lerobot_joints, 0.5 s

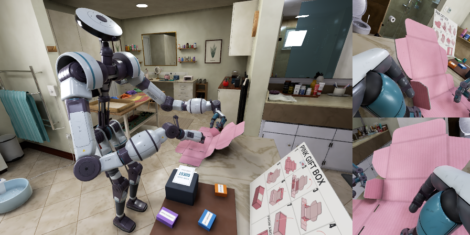R joints 33 25 -43 111 24 -49 68, 624 94 42, 4 72 -70, 100 -2 4, 19, tips 21 30 153, 23 86 155, 9 54 93. L joints 40 34 -10 70 102 -78 -13, 702 289 60, -33 -79 -51, -91 41 -6, 9, tips 22 -37 154, 23 -79 155, 9 -55 93. Torso joints 537. Base. Camera 835 -812 585, -34 86 -38, 93 36 -3
{"right_j1.pos": 33.3, "right_j2.pos": 24.9, "right_j3.pos": -42.6, "right_j4.pos": 111.3, "right_j5.pos": 23.8, "right_j6.pos": -49.5, "right_j7.pos": 68.0, "right_grip.pos": 16, "right_thumb_x.pos": 21.4, "right_thumb_y.pos": 30.1, "right_thumb_z.pos": 153.4, "right_index_x.pos": 22.7, "right_index_y.pos": 85.5, "right_index_z.pos": 155.1, "right_middle_x.pos": 8.6, "right_middle_y.pos": 54.4, "right_middle_z.pos": 92.8, "left_j1.pos": 39.7, "left_j2.pos": 34.4, "left_j3.pos": -10.0, "left_j4.pos": 70.5, "left_j5.pos": 101.8, "left_j6.pos": -78.0, "left_j7.pos": -12.9, "left_grip.pos": 8, "left_thumb_x.pos": 21.7, "left_thumb_y.pos": -37.1, "left_thumb_z.pos": 153.6, "left_index_x.pos": 23.2, "left_index_y.pos": -79.3, "left_index_z.pos": 154.9, "left_middle_x.pos": 8.5, "left_middle_y.pos": -54.6, "left_middle_z.pos": 92.7, "t1.pos": 537.3, "forward.pos": 0.0, "left.pos": 0.0, "turn_left.pos": 0.0}

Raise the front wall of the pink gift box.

{"right_j1.pos": 46.0, "right_j2.pos": 30.8, "right_j3.pos": -53.0, "right_j4.pos": 107.5, "right_j5.pos": 39.4, "right_j6.pos": -47.7, "right_j7.pos": 48.1, "right_grip.pos": 10, "right_thumb_x.pos": 21.7, "right_thumb_y.pos": 31.5, "right_thumb_z.pos": 152.9, "right_index_x.pos": 21.9, "right_index_y.pos": 82.6, "right_index_z.pos": 154.7, "right_middle_x.pos": 7.6, "right_middle_y.pos": 54.3, "right_middle_z.pos": 93.0, "left_j1.pos": 22.8, "left_j2.pos": 36.5, "left_j3.pos": -0.5, "left_j4.pos": 89.9, "left_j5.pos": 99.6, "left_j6.pos": -64.1, "left_j7.pos": -14.7, "left_grip.pos": 8, "left_thumb_x.pos": 21.8, "left_thumb_y.pos": -36.9, "left_thumb_z.pos": 153.6, "left_index_x.pos": 23.5, "left_index_y.pos": -79.8, "left_index_z.pos": 155.2, "left_middle_x.pos": 8.5, "left_middle_y.pos": -54.5, "left_middle_z.pos": 92.7, "t1.pos": 537.3, "forward.pos": 0.2, "left.pos": 0.0, "turn_left.pos": 0.0}
